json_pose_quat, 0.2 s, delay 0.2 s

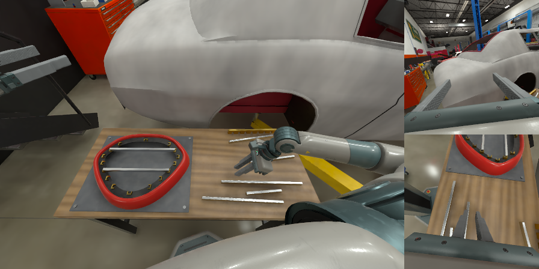R 370 -269 107, 16 41 -90, 94 -34 1, 23. L 673 254 545, 73 -68 -7, -68 -73 -1, 128. Base. Camera 127 -24 732, 60 -19 -77, -30 -95 0
{"right": {"position": [0.370, -0.269, 0.107], "rotation": [0.128, -0.798, -0.558, -0.188], "gripper": 0.023}, "left": {"position": [0.673, 0.254, 0.545], "rotation": [0.246, 0.679, -0.273, 0.636], "gripper": 0.128}, "base": [0.000, 0.000, 0.000]}

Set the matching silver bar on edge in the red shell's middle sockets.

{"right": {"position": [0.285, -0.276, 0.068], "rotation": [0.124, -0.801, -0.555, -0.184]}, "left": {"rotation": [0.245, 0.680, -0.273, 0.635]}}
